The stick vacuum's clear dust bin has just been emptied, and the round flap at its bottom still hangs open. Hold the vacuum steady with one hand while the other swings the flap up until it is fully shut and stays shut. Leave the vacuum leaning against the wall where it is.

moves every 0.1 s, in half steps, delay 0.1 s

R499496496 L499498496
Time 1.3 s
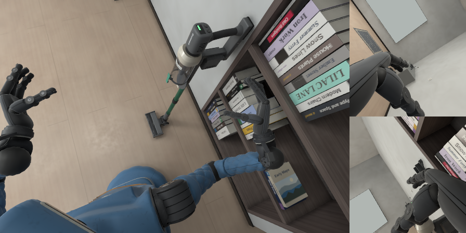C572 R557626306416501554548457576096t517487622i529606624m506607625r482607621e558709251 L409622310555495583583495445096t517513622i529394624m506393625r482393621e350677243

R499500498 L499502498
R498512500e501514494 L499512498e500516502
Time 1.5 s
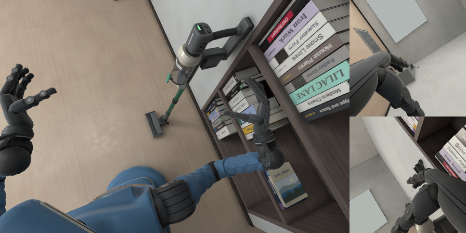C572 R557626306416501554548457576096t517487622i529606624m506607625r482607621e558709251 L409622310555495583583495445096t517513622i529394624m506393625r482393621e350677243

R498526500e504528493 L498526500e498530508
R498536500e503540495 L498538500e499542512
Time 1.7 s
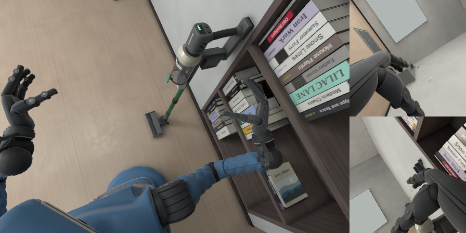C572 R557630307416501554548457576096t517487622i529606624m506607625r482607621e558712250 L409625311555495583583494445096t517513622i529394624m506393625r482393621e350680244

R496544499e499546494 L498546500e500550510
R499550498e496550493 L499552498e498556508
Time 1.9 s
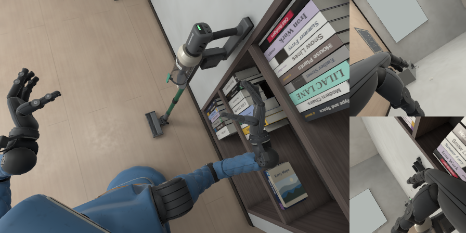C572 R557635307416501554548457576096t517487622i529606623m506607625r482607621e558717249 L409631311555495583583494445096t517513622i529394624m506393625r482393621e350686245

R499548496500500500500e497548495 L499550498e500554510
R499542496e500544500 L499542498e499548514
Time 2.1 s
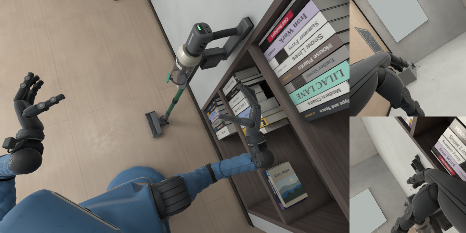C572 R557641307416501554548457576096t517487622i529606624m506607625r482607621e557722248 L409637311555495583583494445096t517513622i529394624m506393625r482393621e350692246

R499542498e500542500 L499542498e501546515
R499540498e500542500 L499540498498500500500e501546515
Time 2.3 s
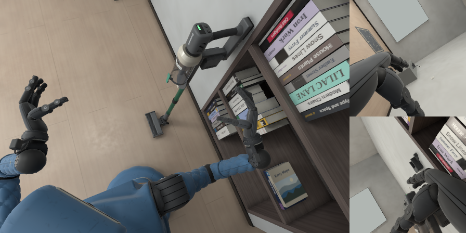C572 R557647307416501554548457577096t517487622i529606623m506607625r482607621e557727248 L409643311555496583583494445096t517513622i529394624m506393625r482393621e350697248

R499538498e500540502 L499538496e500542516
R499536496e501538502 L499536496e498542516
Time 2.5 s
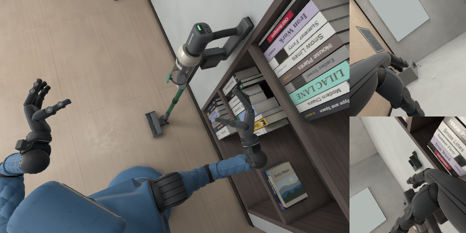C572 R557650307416501554548457576096t517487622i529606623m506607625r482607621e557732249 L408646311555496583583494445096t517513622i529394624m506393625r482393621e350702249

R499536496e502540500 L499538496e500544516
R499538498e500540500 L499538496e500546516
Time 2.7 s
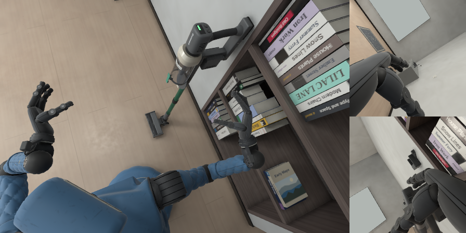C572 R557656307416501554548457577096t517487622i529606624m506607625r482607621e557736248 L408652311555496583583494445096t517513622i529394624m506393625r482393621e350706251

R499538496e500540500 L499536496e500542516
R499536494e500538500 L501534496502500500500e500540518
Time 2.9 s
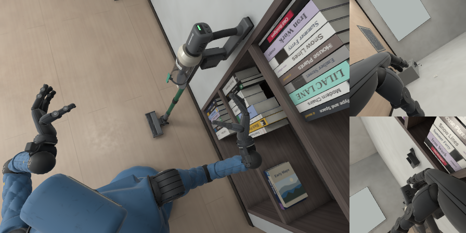C572 R557659307416501554548457577096t517487622i529606623m506607625r482607621e557741248 L408655311555496583583494445096t517513622i529394624m506393625r482393621e350711253

R499528494e506534501 L501528494e501534523
R499516494e510524502 L499514494e503522523
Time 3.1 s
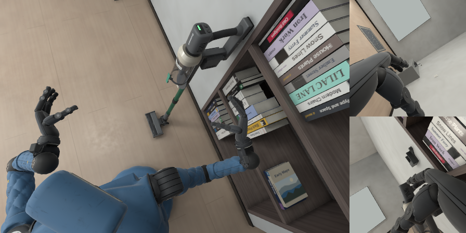C572 R557663307416501554548457576096t517487622i529606624m506607625r482607621e558745248 L409659311555496583583494445096t517513622i529394624m506393625r482393621e350715256

Re506510499 L499502494e501508513
hold
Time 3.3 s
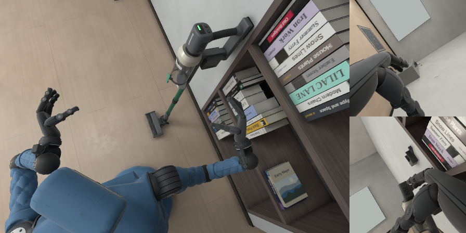C572 R557663307416501554548457576096t517487622i529606624m506607625r482607621e559746248 L409659310555495583583495445096t517513622i529394624m506393625r482393621e350716258

hold
L499500498
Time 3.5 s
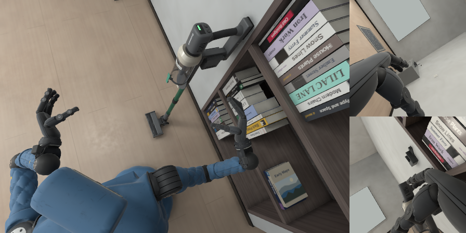C572 R557663306416501554548457576096t517487622i529606623m506607625r482607621e559746248 L409659310555495583583495445096t517513622i529394624m506393625r482393621e350715258

hold
R500496500500500498500 L500500498502500500500
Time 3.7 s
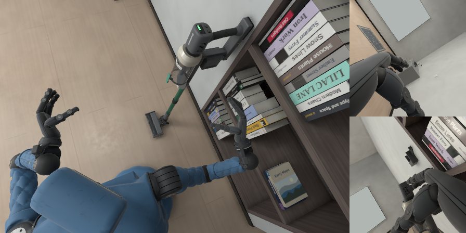C572 R557663306416501554548457576096t517487622i529606624m506607625r482607621e558746248 L409659310555495583583495445096t517513622i529394624m506393625r482393621e350715258

R502492511501500494500 L502504499503500505500
R505484530501500488500t500502501i500498501m500497500r500498500 L506508499504500509500
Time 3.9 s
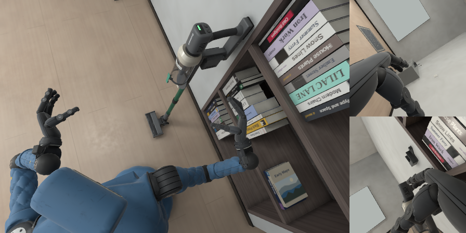C572 R557663308416502554547456576096t517487622i529606624m506607625r482607621e559745249 L409660310555495583583496445096t517513622i529394624m506393625r482393621e350716257

R509474558503500478500t500505501i500497501m500498500 L514516501506502518500
R512468579503498470500t500502501i500498501m500498500r500498500 L522522503511502525500
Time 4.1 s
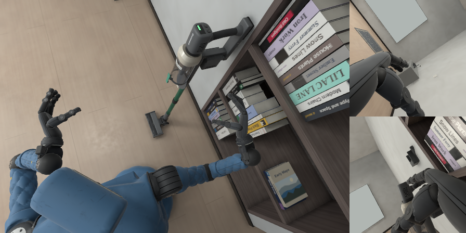C572 R559660316416511553542450576096t517491623i529604624m506605625r482605621e563741252 L412662311556498583583505444096t517513622i529394623m506393625r482393621e349716257

R514466590502498466500t500504501i500497501r500496500 L526526504512502527500
R513464593502500466500t500504501i500495501m500497500r500497500 L526528504512502529500e482502488
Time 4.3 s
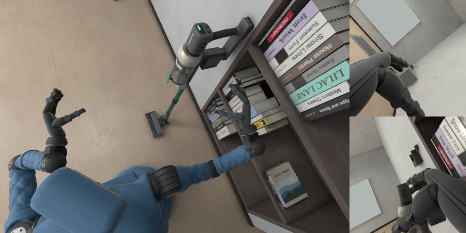C572 R560658324417519552536446576096t517491623i529603625m506605625r482604621e569733257 L414665312556500583582514444096t517513622i529394623m506393625r482393621e348717255

R513464595502502464500i500496500m500495500r500495500 L524528502512502529500e482498490
R513466595502502464500t500505500i500497499m500495500r500495500 L524528502512502529500e484500490
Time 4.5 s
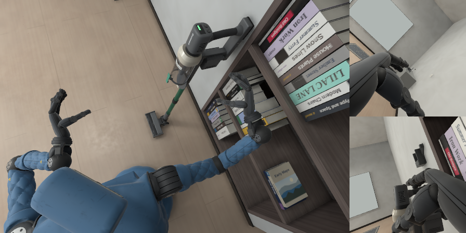C572 R561655335420529552528441576089t517494624i528597626m506602625r483601621e573724261 L417668312557503582579526445096t517513622i529394623m506393625r482393621e346717254

R514470596504502464500m500495500r500495500 L527528500512502529500
R515472594504502464500t500504500m500495500r500495500 L525528500511502531500
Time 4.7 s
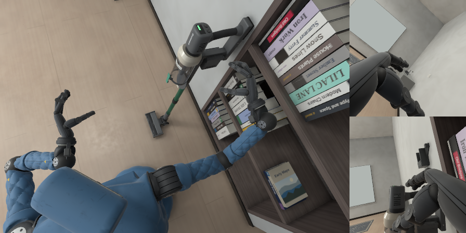C572 R563652345425539553520437575084t517497624i528596625m506599625r483598621e576714266 L420672313557505582575537446096t517513622i529394623m506393625r482393621e345717253

R513474591502504464500t500503500i500498499m500495500r500496500 L525530500511502531500
R513476591504504464500t500505500i500497500m500499500r500495500 L523530499512502529500
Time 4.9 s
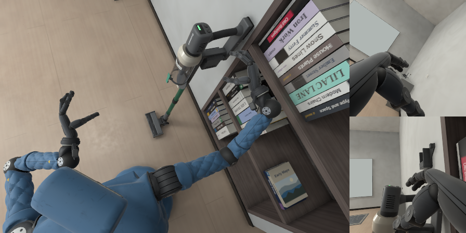C572 R565650356431549553511434575081t517499624i528596624m506596624r483595621e578704270 L423675313556509582570548447096t517513622i529394623m506393625r482393621e344717253

R516482590504504464500t500517501i499490501m500496500 L523532499512502529500e489498493
R516484588504504464500t500504500i499495500m500495500r500496500 L523530499512502529500e491494496
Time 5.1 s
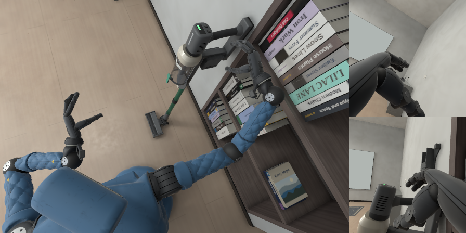C572 R567649366438557555503432574073t517504624i528593625m506595625r483592621e579694273 L425679313556512582564558449096t517513622i529394623m506393625r482393621e343717252

R517486584504506464500t500501500i500495500r500496500 L523528499512502527500e493494496
R517490578506506466500t500499499i500497500m500495500r500495500 L520528501510502527500
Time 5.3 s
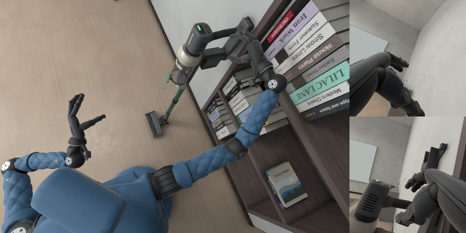C572 R569648378450565556492431572067t517506624i527588625m506591625r484589621e578682276 L428683314554515583555568452096t517513622i529394623m506393625r482393621e342717252

R514492565504506472500i500496500m500495500r500496500 L516522500509502523500
R509496549505504479500t500501500i500499500m500499500r500497500 L513518499508502518500
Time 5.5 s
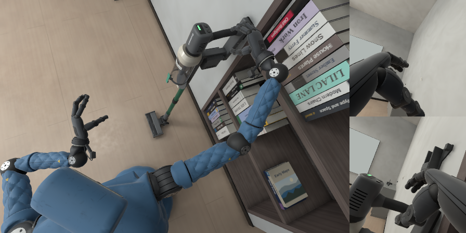C572 R571647384455568558488431572063t517508624i527586625m506588625r484587621e576672279 L430685314554516583550573454096t517513622i529394623m506393625r482393621e342716251

R505496532503504486500t500508500i500495500m500497500 L509512496506502512500
R504496517502502492500t499500500i500499500 L505504497503502507500
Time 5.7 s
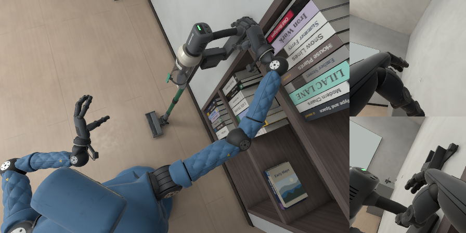C572 R572648388460570559485431571058t517511624i527584625m506587625r484586621e573668281 L431687314553517583545577455096t517513622i529394623m506393625r482393621e342717251

R501496504t500504500i500497500m500498500
Rt500497500i500501500m500499500
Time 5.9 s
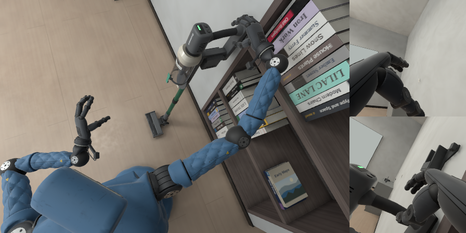C572 R572648389461570559484431571058t517511624i527584625m506586625r484586621e572666282 L431687314554517583544577455096t517513622i529394623m506393625r482393621e342716251

hold
hold
Ri500501500
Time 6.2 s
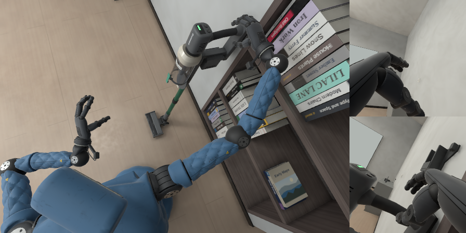C572 R572648389461570559484431571060t517509624i527585625m506585625r484585621e572666282 L431687314554517583545577455096t517513622i529394623m506393625r482393621e342716251

R497496495
L499498496
R496494491 L499496494
hold
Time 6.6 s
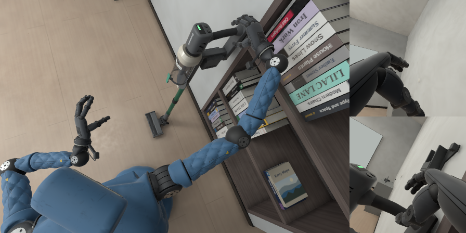C572 R572647389461570559484431571060t517509624i527585625m506585625r484585621e573667281 L431687314554517583545577455096t517513622i529394623m506393625r482393621e342716251

hold
L499496498
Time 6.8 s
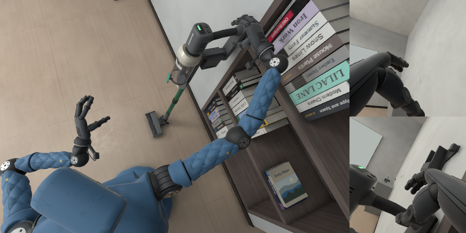C572 R572647388461570559484431571060t517509624i527585625m506585625r484585621e573667281 L431687314554517583545577455096t517513622i529394623m506393625r482393621e342716251

hold
R497498497r500498500 L499498498
R492506506t500504500i500498500m500499500 L502504499503500505500
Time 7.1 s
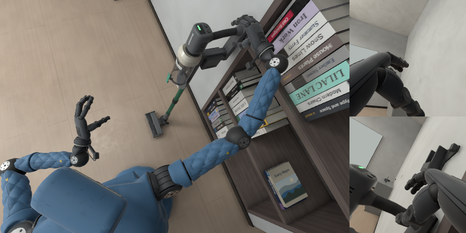C572 R572647389461570559484431571060t517509624i527585625m506585625r484585621e573667281 L431687314554517583545577455096t517513622i529394623m506393625r482393621e341716251

R486518517t500502500m500497500r500498500 L507510497504500511500
R477532529500502498500t500505500i500498500m500498500r500497500 L513518499508500518500e497494503
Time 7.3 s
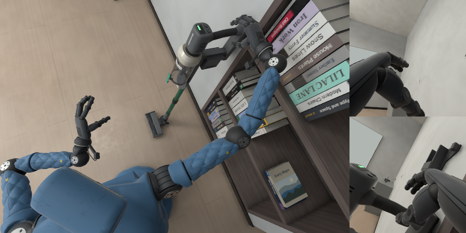C572 R571650391461570559484431571057t517511624i527583625m506584625r484584621e572667282 L432689314553518583541580456096t517513622i529394623m506393625r482393621e341716251

R471538536t501514498i499492499m500495499r501494500 L516526500511502523500e497492503
R473538537t500504500i500495500m500495500 L520530501512502527500e497492503
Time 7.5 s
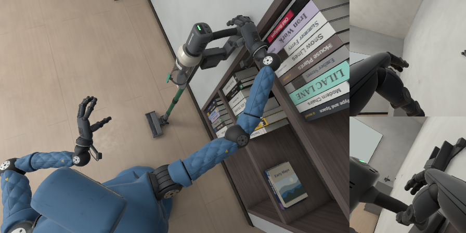C572 R568654395462571560484431571050t517515624i527581625m506582624r484581621e572668284 L434692314552520583534585459096t517513622i529394623m506393625r482393621e341715251

R477532529t500503500i500495500m500495500r500495500 L520530501514502530500
R484522517i500497500m500496500r500497500 L521530499514502530500
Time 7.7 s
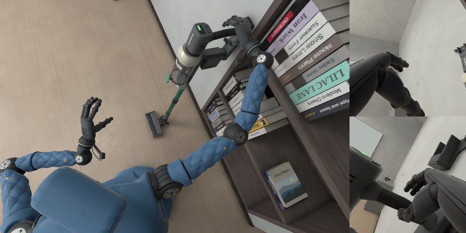C572 R565658399462571560484431571044t517518623i526578625m506579624r485578621e570668285 L436695315550521584524590463096t517513622i529394623m506393625r482393621e341715252

R490512508t500504500m500499500r500495500 L519532498512502529500
Rt501516497i499491499m500497499 L518532500512502529500
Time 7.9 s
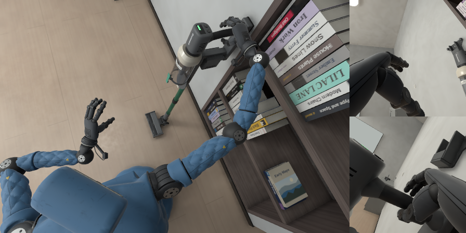C572 R564660401462571560484431571041t517519624i526575624m506577624r485576621e570669286 L438699315548523585513593467096t517513622i529394623m506393625r482393621e342714252

Rt499503500i500496500m500496500r500495500 L520532503514504530500e502486509
Rt499497500i500496500r500495500 L520532503514504530500e504484511
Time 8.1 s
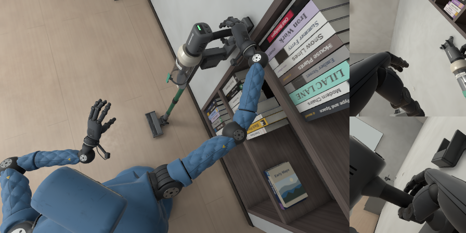C572 R564661401462571560484432571033t517523623i526570624m506575624r485573621e570669286 L441703315546524585502596472096t517513622i529394623m506393625r482393621e342713253

Ri500497501m500496501r500495500 L518532502512502529500e504486509
Rt500498500m500496500r500495500 L518530500512502529500
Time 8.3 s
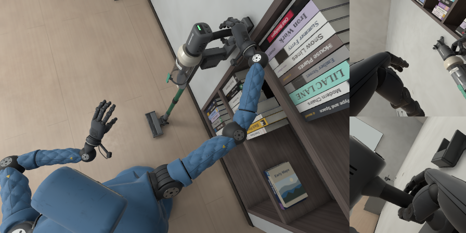C572 R564660401462571560484431571036t517519623i526570625m506573624r485569621e570669286 L443707316544525586491597476096t517513622i529394623m506393625r482393621e342712254

Ri500496500m500495500r500495500 L518530502514502530500
R497500495i499494500m500495500r500495500 L516532502514504530500
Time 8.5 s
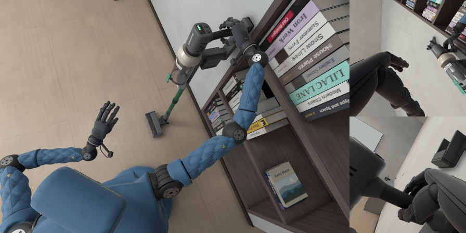C572 R564660401462570560484431571034t517519623i525567625m506570624r486567621e570669286 L445711316542526587479596481096t517513622i529394623m506393625r482393621e343711255

R497502495i499494500m500495500r500500499 L516532504514504530500
R499504496i499494500m500495500r500500499 L516530504514502530500e511484515
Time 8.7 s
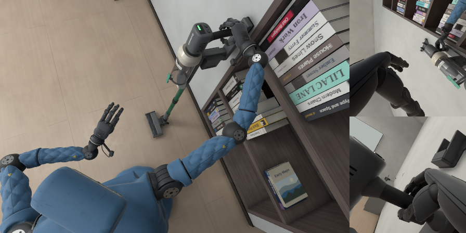C572 R564661401462570560484431571030t517519623i525564625m506567624r486567621e570669286 L446714317540526588468594486096t517513622i529394623m506393625r482393621e344710256

R497504493i500499499m500495500 L516530504514502528500e513482515
R494500492t500508499i499493498m500499499 L515530506512504527500
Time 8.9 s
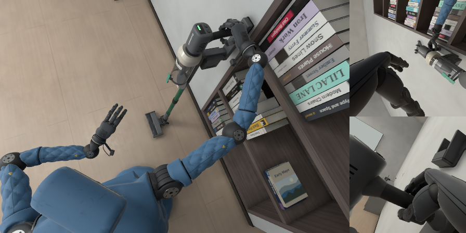C572 R564661401462570560484431571029t517519623i525564625m506565625r486568621e570669286 L448719318537525589456589493096t517513622i529394623m506393625r482393621e345708257

R486496489t501521496i499487496m500496498r500498500 L515528506512504529500
R471492483500500498500t503532490i498480493m500493496r500496499 L515528506514502530500
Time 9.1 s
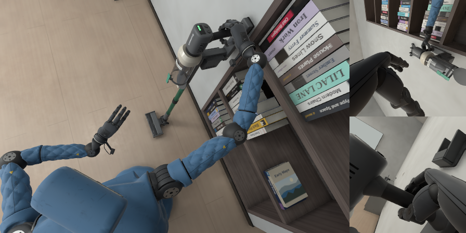C572 R563661401462571560484431571022t516524623i525562625m506564624r486567621e571670285 L450722319536526590448586496096t517513622i529394623m506393625r482393621e346707259

R456486477501500496500t504531489i498480492m500491497r500496499 L513528507514502530500
R439478471504498493500t505530489i498478491m500490497r500496499 L511528507514504528500
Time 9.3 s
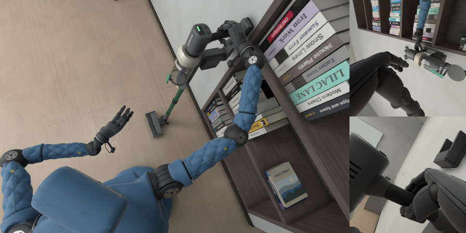C572 R559662399463572559483432571014t515529622i525558624m506561623r486565620e573672283 L452725320534525591439579501096t517513622i529394623m506393625r482393621e348705260

R428470465506500493500m500492498 L513528507514504528500e519482517
R419464460506500493500t505526490i499482493m500495499r500498500 L512526509514504530500e519480517
